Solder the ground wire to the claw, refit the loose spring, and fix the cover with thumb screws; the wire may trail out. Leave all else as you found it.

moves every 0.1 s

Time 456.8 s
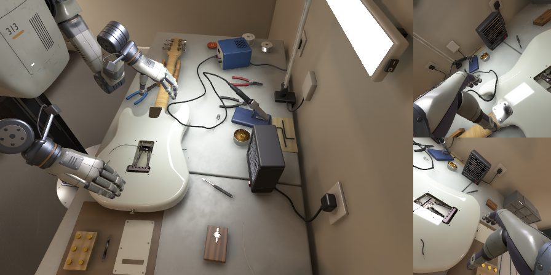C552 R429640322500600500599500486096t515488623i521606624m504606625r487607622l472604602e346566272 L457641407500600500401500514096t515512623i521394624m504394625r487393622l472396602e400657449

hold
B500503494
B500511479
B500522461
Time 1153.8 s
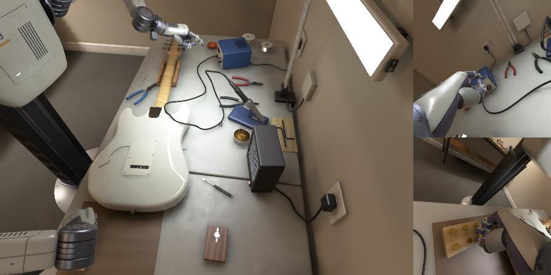C552 R417671295500600500433500574004t515537624i524556625m506557625r490540565l479539558e365589267 L482645485536593509410537479000t533422594i529390621m505460564r490463559l478463554e400573538

Ri499496498m500495498r500500497l501501497
Rt500507498r500500497l501501497
hold
Rr500500497l500500498
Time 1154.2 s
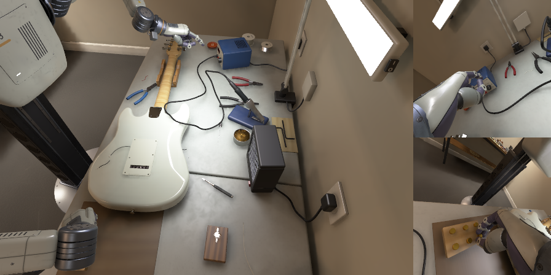C552 R416671295500600500433500574004t515537624i524555625m506556625r490540561l479540554e365589267 L482645485536593509410537479000t533422594i529390621m505460564r490463559l478463554e400573538

R500499500t501509497l500500498
R500492501r500501497l500500498
R500483501500498499500m500495498l500501498
R500471502500492499500i499496499
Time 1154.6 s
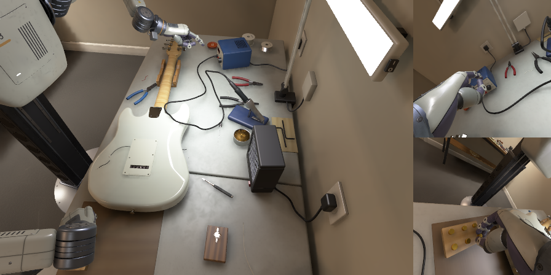C552 R417668295500600500432500574003t516538624i524555625m506557625r490541558l479540552e364588267 L482645485536593509410537479000t533422594i529390621m505460564r490463559l478463554e400573538

R501463504500485500500m499494498r499501499l500501499e504485500
R504455510500478501500i499495499l500501499e511483502
R510453516500473501500t500509497r500501499e523482506
R521465527500470500500t500510497i499495498m500494497r500501499e536488512
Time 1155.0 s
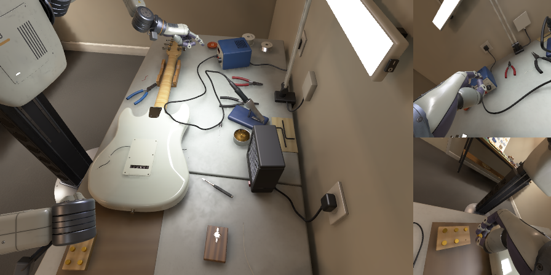C552 R418653298501600500416500555003t516538624i524555625m506556625r490542556l478541551e367582268 L482645485536593509410537479000t533422594i529390621m505460564r490463559l478463554e400573538

R531480537500470500500r500502499e550492520
R538494543499471500500e559497528
R541498545499472501500e561500535
R540501545500473500500e557501538
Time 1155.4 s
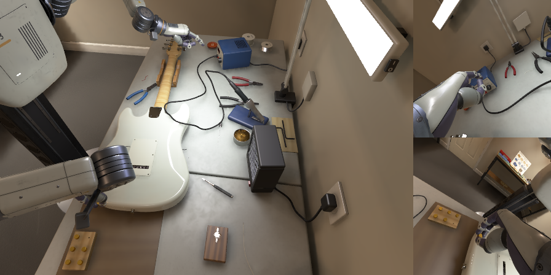C552 R431648312500600499402501520003t515537624i524555625m506556625r490543556l478542551e387580276 L482645485536593509410537479000t533422594i529390621m505460564r490463559l478463554e400573538

R540501545500473500500e553500542
R539501544500473500500e551492547
R539501544500473500500e547489551
R536506542500476500500
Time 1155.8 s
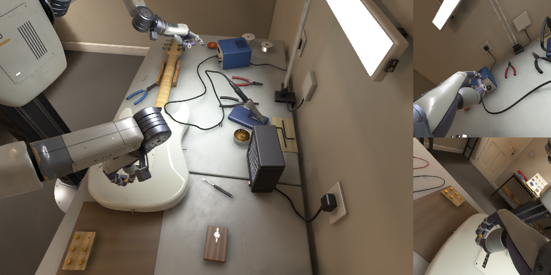C552 R446648329500600500401500485003t515537624i524555625m506556625r490543556l478542551e407578293 L482645485536593509410537479000t533422594i529390621m505460564r490463559l478463554e400573538

R531512536500480499500
R520517524500487499500
R509520512
R501515503
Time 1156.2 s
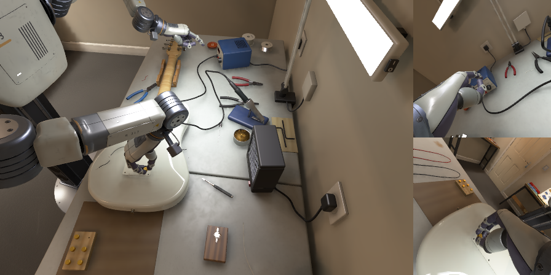C552 R455654339500600500406500466003t515537624i524555625m506556625r490543556l478542551e416582306 L482645485536593509410537479000t533422594i529390621m505460564r490463559l478463554e400573538

hold
R500501500
hold
hold
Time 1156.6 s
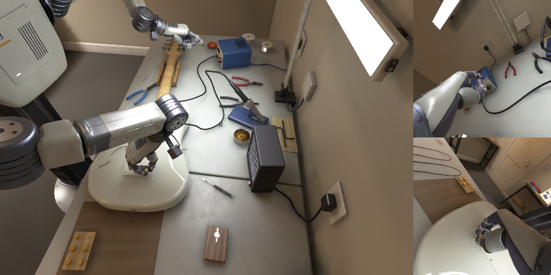C552 R455655339501600500406500466003t515537624i524555625m506556625r490543556l478542551e416583306 L482645485536593509410537479000t533422594i529390621m505460564r490463559l478463554e400573538

R500501500
R500504500
R500506500
R500506500
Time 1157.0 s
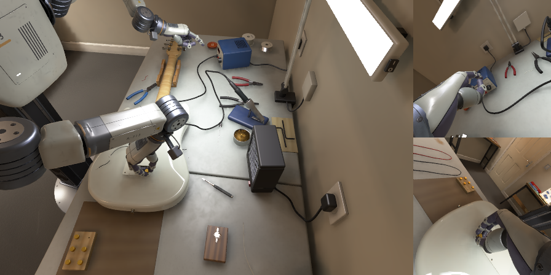C552 R455657339501600500406500466003t515537624i524555625m506556625r490543556l478542551e416583306 L482645485536593509410537479000t533422594i529390621m505460564r490463559l478463554e400573538

R500505500
R500504500
R500504500
R500503500
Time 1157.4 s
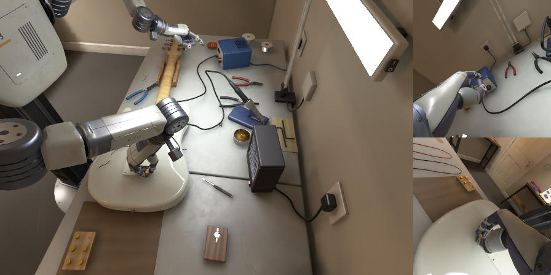C552 R455658339501600500406500466003t515538624i524555625m506556625r490543556l478542551e416584307 L482645485536593509410537479000t533422594i529390621m505460564r490463559l478463554e400573538

R500504500
R500503500
R500500500
hold
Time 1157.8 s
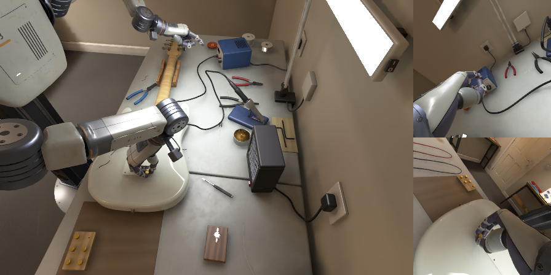C552 R455659339501600500406501466003t515537624i524555625m506555625r490543556l478542551e416585307 L482645485536593509410537479000t533422594i529390621m505460564r490463559l478463554e400573538

hold
hold
hold
hold
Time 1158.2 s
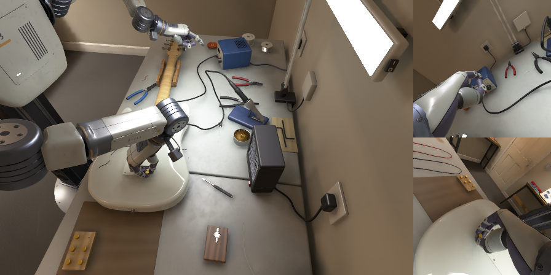C552 R455659339501600500406501466003t515537624i524555625m506556625r490543556l478542551e416585307 L482645485536593509410537479000t533422594i529390621m505460564r490463559l478463554e400573538

R500500500500501500500t500511496
R500500500500505500500t500512496
R500501500500523500500
R500501500500543500500
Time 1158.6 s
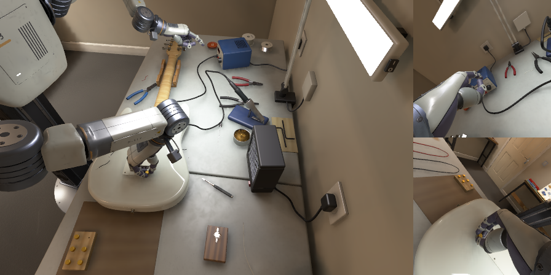C552 R455659339501600500403501475003t515538624i524555625m506556625r490543556l478542551e416586306 L482645485536593509410537479000t533422594i529390621m505460564r490463559l478463554e400573538

R500501499501557500500e487510479
R500500499501560500500
R499500500501561500500
R499500500501561500500e469504462
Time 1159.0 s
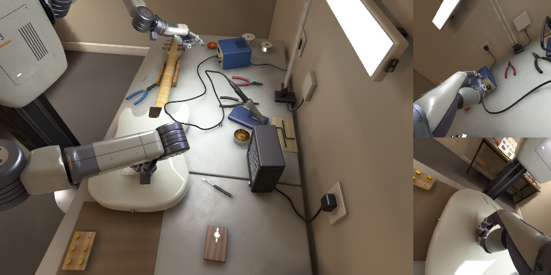C552 R455659339501600499412501548002t515538624i524555625m506556625r490543556l478542551e409589297 L482645485536593509410537479000t533422594i529390621m505460564r490463559l478463554e400573538

R499500500501561500500
R499500500500560500500
R499500500500560500500e459496463
R500500500501561500500
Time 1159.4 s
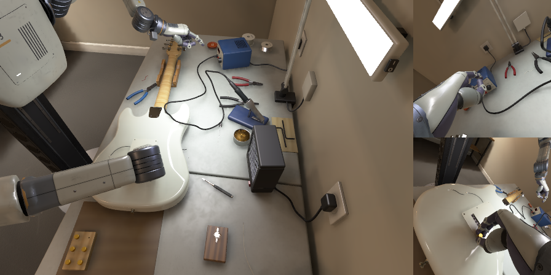C552 R454659339500600499471501596002t515538624i524555625m506556625r490543556l478542551e395589283 L482645485536593509410537479000t533422594i529390621m505460564r490463559l478463554e400573538

R500500500501561500500
R500500501501559499500e467477477
R500500501501549499500
R501500501501539499500t502511496i499495498m500493497
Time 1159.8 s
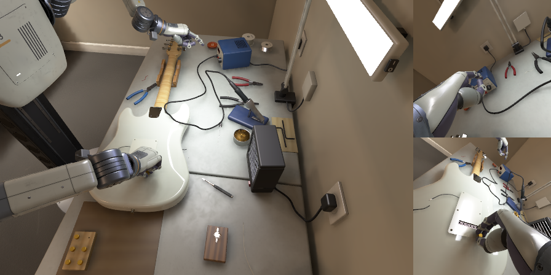C552 R454659339501600499543501590002t515538624i524555625m506556625r490543556l478542551e383582274 L482645485536593509410537479000t533422594i529390621m505460564r490463559l478463554e400573538

R501500501501531500500
R501500501500528500500e501474501
R500500501500528500500
R500500501500528501500e501488501
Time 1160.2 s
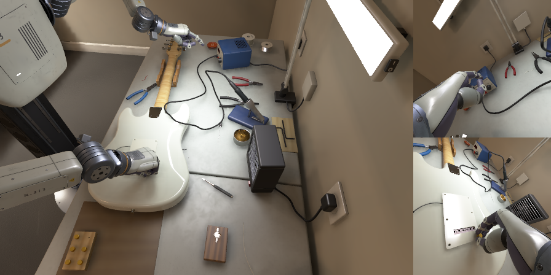C552 R454659339501600499573500568002t515538624i524554625m506556625r490543556l478542551e382574274 L482645485536593509410537479000t533422594i529390621m505460564r490463559l478463554e400573538

R500500501501528501500
R500500501501528500500
R500500501500532500500
R500500501500541500500e504527503
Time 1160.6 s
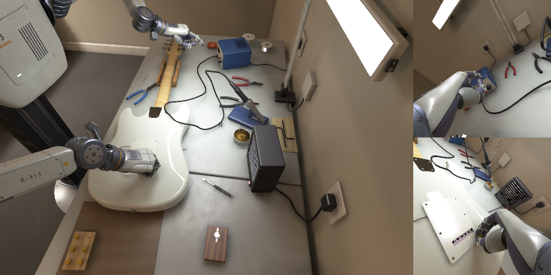C552 R454659339500600500593500537002t515538624i524554625m506556625r490543556l478542551e381578273 L482645484536593509410537479000t533422594i529390621m505460564r490463559l478463554e400573538

R501500501500550500500
R501500501500557500500e527523517
R501500501500560500500
R501500501500561500500e543519533
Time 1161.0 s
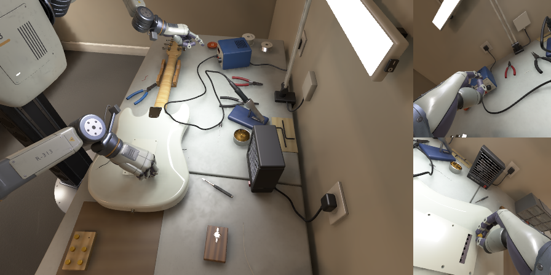C552 R454659339500600501596500471002t515538624i524554625m506556625r490543556l478542551e388587278 L482645485536593509410537479000t533422594i529390621m505460564r490463559l478463554e400573538

R501500501499562500500
R502500501499562501500e541521540
R501500501500563501500e538513540
R501500500500562502500e537494540
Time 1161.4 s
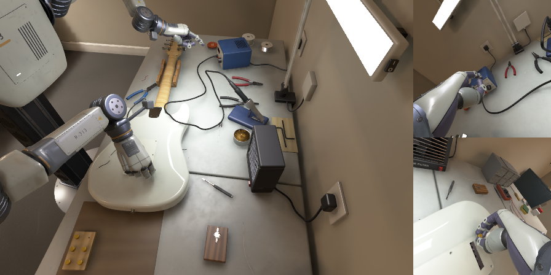C552 R454659340501600501548500412002t515537624i524554625m506556625r490543556l478542551e403594290 L482645485536593509410537479000t533422594i529390621m505460564r490463559l478463554e400573538

R501500500500557501500e533480536
R501500500499538501500
Re510491512
R500500500
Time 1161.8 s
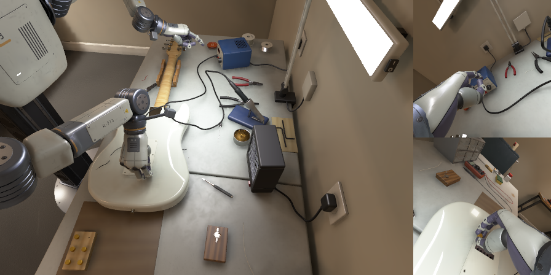C552 R454659340502600499497500400002t515538624i524554625m506556625r490543556l478542551e411589300 L482645485536593509410537479000t533422594i529390621m505460564r490463559l478463554e400573538

Rt503512496
hold
Rt501506499i499498500m500497499
R501499500500499501500t499500500i500501500m500501500e502494502
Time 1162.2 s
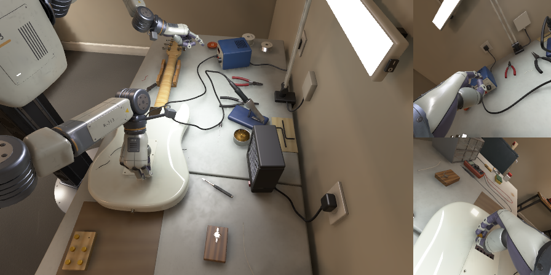C552 R454659340502600500497500400003t515537624i524555625m506556625r490543556l478542551e412588300 L482645485536593509410537479000t533422594i529390621m505460564r490463559l478463554e400573538

R501499500500498501500t500498500i500502500m500502500e502492502
R500500500500497501500t500496500i500504500m500504500e503489503
R500500500500484501500t500495500i500506500m500505500r500498502l500499502e498488496
R499500500500465501500t500496500i500505500m500505500r500499504l500499503
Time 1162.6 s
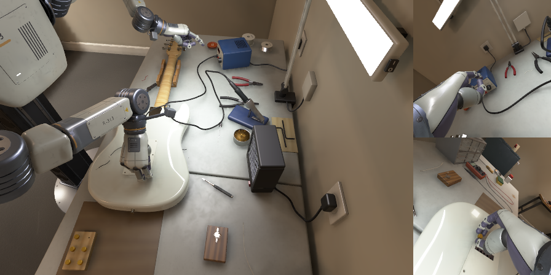C552 R455659340501600499503499400011t515533624i524559625m506560625r490543556l478541551e412584300 L482645485536593509410537479000t533422594i529390621m505460564r490463559l478463554e400573538

R499500500500448501500i500504500m500503500r500498507l501498506
R498500499500440501500m500501500l500499504
R499500500500439500500r500500503
R499500500500439500500r500500502l500500502e464483464
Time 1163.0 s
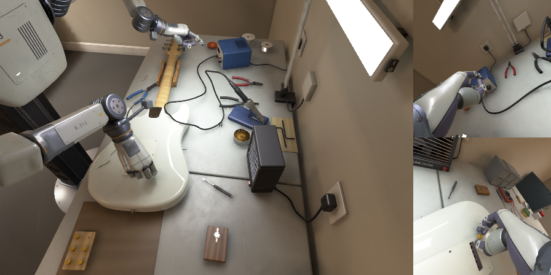C552 R454659340500600500568500426017t515531624i524563625m506563625r490541563l478540556e404578290 L482645485536593509410537479000t533422594i529390621m505460564r490463559l478463554e400573538

R499500500500440500500r500499503
R499499499500440500500e460481468
R499499499501440500500l501500502
R500500499501440500500e475472486
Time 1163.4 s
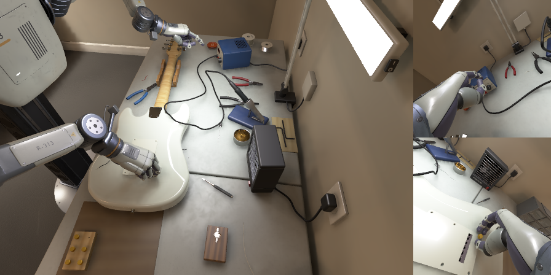C552 R454659340500600499600500495017t515531624i524563625m506563625r490540566l478539558e390572278 L482645485536593509410537479000t533422594i529390621m505460564r490463559l478463554e400573538

R501500499501451499500
R502499499501468499500
R501499499501482500500
R501499499500488500500
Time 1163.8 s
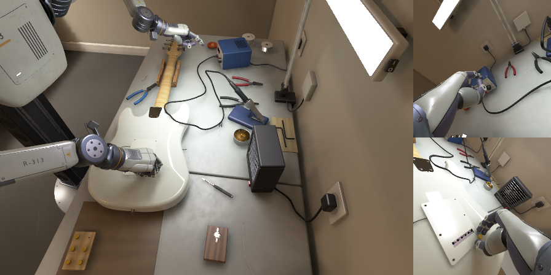C552 R454659340500600500590500543017t515531624i524563625m506563625r490540566l479539559e387563278 L482645485536593509410537479000t533422594i529390621m505460564r490463559l478463554e400573538

R500500499500489500500
R500500500500489500500
R500500500500488500500
R500500500500488501500e510483514
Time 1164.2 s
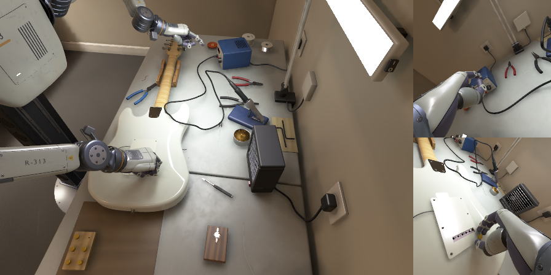C552 R454659339501600500583500556017t515531624i524563625m506563625r490540566l479539559e390556282 L482645485536593509410537479000t533422594i529390621m505460564r490463559l478463554e400573538

R501500499500489500500e505492507
R501500499500489500500e499504498
R501500499500487499500
R500501501500481500500
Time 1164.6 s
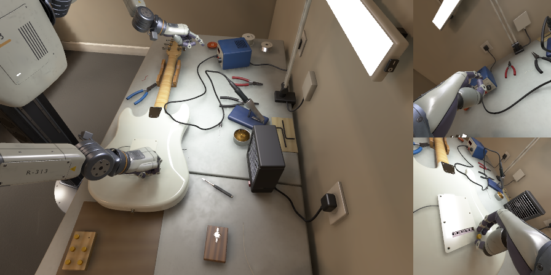C552 R454659339501600499574500568017t515531624i524563625m506563625r490540566l479539559e391556283 L482645485536593509410537479000t533422594i529390621m505460564r490463559l478463554e400573538

R500500501500476500500
R499500499500473500500e484557481
R500499499500472500500e490549489
R500500499500464500500
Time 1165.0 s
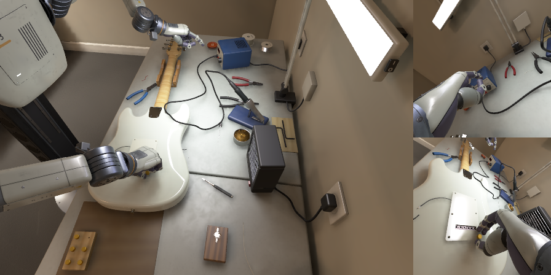C552 R454659339500600499548500587017t515531624i524563625m506563625r490540566l479539559e384576275 L482645485536593509410537479000t533422594i529390621m505460564r490463559l478463554e400573538

R501500500500453500500
R501500500500444500500
R501500501500440500500
R500500500500438500500e541510534
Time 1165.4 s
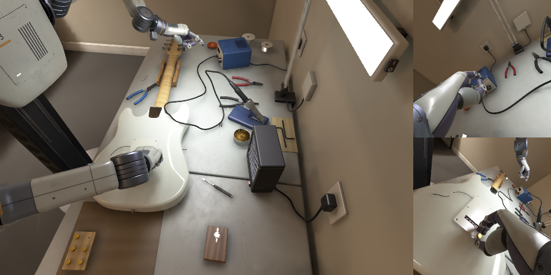C552 R454659339500600500486500599017t515531624i524563625m506563625r490540566l479539560e393587280 L482645485536593509410537479000t533422594i529390621m505460564r490463559l478463554e400573538

R500500501500439500500
R500500501499439500500e541499541
R501501501499439500500e536492541
R501500500498439499500
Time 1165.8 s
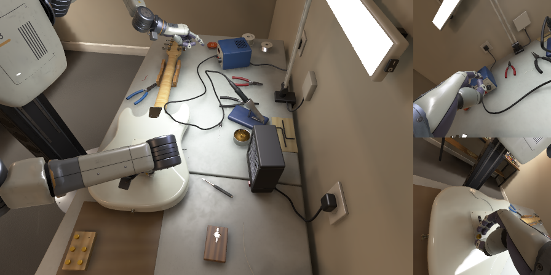C552 R454659339500600501420500561017t515531624i524563625m506563625r490540566l479539560e407587294 L482645485536593509410537479000t533422594i529390621m505460564r490463559l478463554e400573538

R501500499498438499500e527489536
R501500499498440499500
R501500499498440500500e516485526
R500500500498454500500
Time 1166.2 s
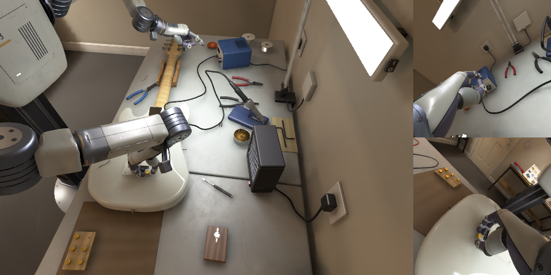C552 R454659339500600501401501487017t515531624i524563625m506563625r490540566l479539560e416584306 L482645485536593509410537479000t533422594i529390621m505460564r490463559l478463554e400573538

R501499500499475500500
R500500499
hold
hold
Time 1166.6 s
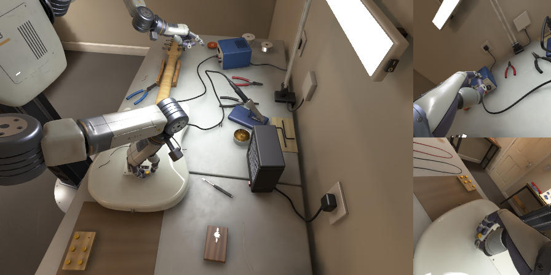C552 R455659339500600500406500465017t515531624i524563625m506563625r490540566l479539560e417582308 L482645485536593509410537479000t533422594i529390621m505460564r490463559l478463554e400573538

R501501499499502500500t500505500i500497500m500495500
R501501499
R500501499500503500500t500505500i500496500m500495500
R500500499500503500500t500504500i500496501m500495500
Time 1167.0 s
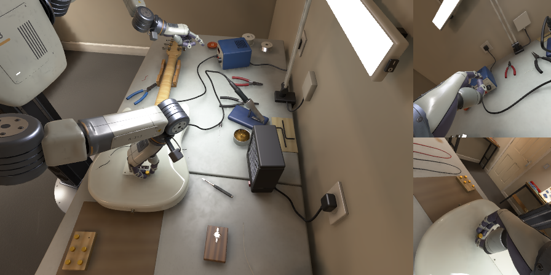C552 R455659339500600500405500467009t515536624i524560625m506559626r490540566l479539560e417582308 L482645485536593509410537479000t533422594i529390621m505460564r490463559l478463554e400573538

R500500499500503500500t500504500i500496500m500499499
R500500500500506500500t500499500i500495500m500500499
R500500500500523500500i500494500
R500500499500543499500i500496500e492508485
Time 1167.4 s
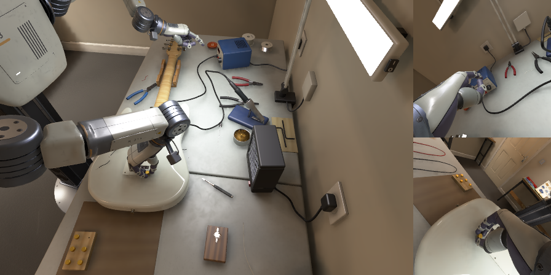C552 R455659339500600500402500478006t515535625i525555626m507559625r490540566l479539560e416583307 L482645485536593509410537479000t533422594i529390621m505460564r490463559l478463554e400573538

R500501499500556500500t501507498i499499498m500497499
R500500499501560500500t501510498i498499498m500496499r500500497l500500497e480507470
R500500499501561500500t501510497i499498498
R500499500501560500500i499496499m499495498r500500497e468501461
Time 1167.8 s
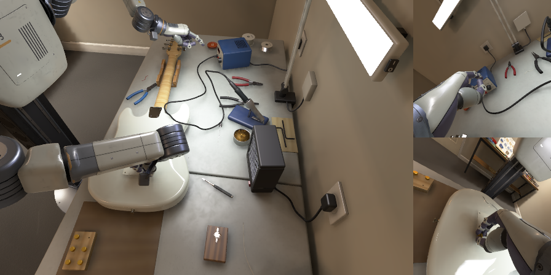C552 R455659338500600500413500550003t515538624i524554625m507559626r490540564l479539557e410586297 L482645485536593509410537479000t533422594i529390621m505460564r490463559l478463554e400573538

R499499500500561500500r500500497l501501498
R500499500500561500500r500500497l501501498e462496461
R500499501500560500500r500500497l501501498
R501499501501560499500r500500497l500500498e458489466
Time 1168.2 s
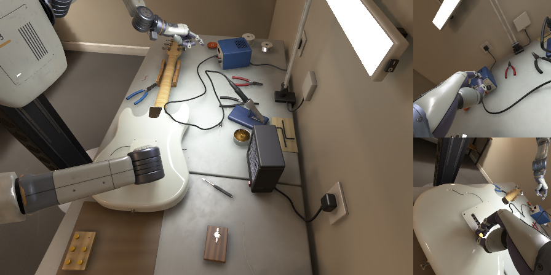C552 R454659338500600499473501596002t515539624i524554625m506558625r490540560l479540555e396586283 L482645485536593509410537479000t533422594i529390621m505460564r490463559l478463554e400573538

R501499501501558499500
R501499500501556499500t500509498m500495498r500501498l500500498e469478478
R502499500500547499500t500510497i498495498l500501498
R502499500500536499500t500511496i498494497m500494497r500501498
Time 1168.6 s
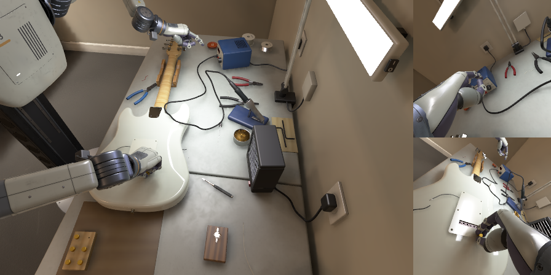C552 R454659339500600499542501591002t515539624i524554625m506558625r490541558l479541552e384579275 L482645485536593509410537479000t533422594i529390621m505460564r490463559l478463554e400573538

R503499500500528499500r499501499l500501499
R503499500500525499500r499501499
R502499500500525500500i499495498r500502499
R502499500500525500500e500490501
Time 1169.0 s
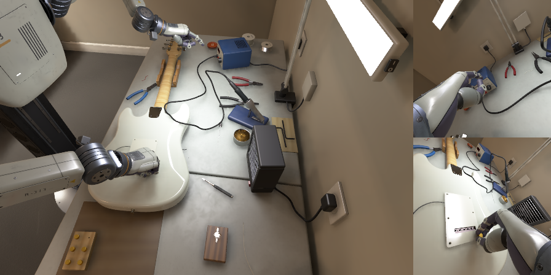C552 R453659339500600500571500571002t515538624i524554625m506557625r490542556l478542551e384569275 L482645485536593509410537479000t533422594i529390621m505460564r490463559l478463554e400573538

R502499500500525500500e492515494
R502499500500527500500e487534490
R502499499500527499500e488537491
R502500499499533500500t500510497i499497499m500495498e492540496
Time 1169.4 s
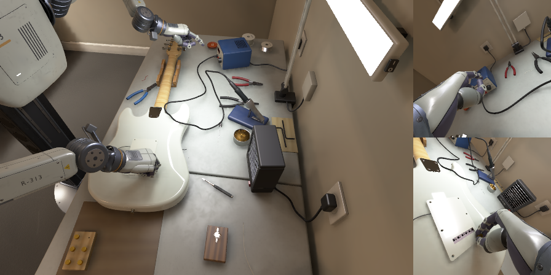C552 R453659339500600501590500544002t515538624i524553624m506557625r490543556l478542551e380578273 L482645484536593509410537479000t533422594i529390621m505460564r490463559l478463554e400573538

R502499499499544500500t500511497
R503499499499555500500t501512496i499496499r499500500
R503499499500560499500m500494497
R503500499500561499500t500512496e538522528
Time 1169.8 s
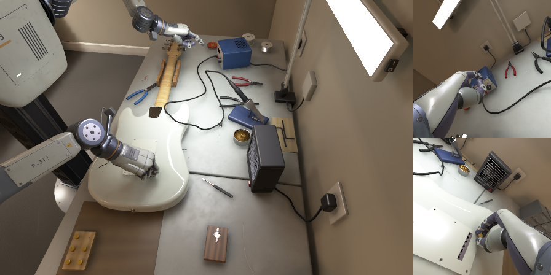C552 R454659340500600500599500483002t515538624i524553625m506557625r490543556l478542551e384590276 L482645485536593509410537479000t533422594i529390621m505460564r490463559l478463554e400573538

R503500499499561500500e543516533
R502500499499561501500e544512537
R502500498499561501500e541511539
R501500498499561501500e539499539
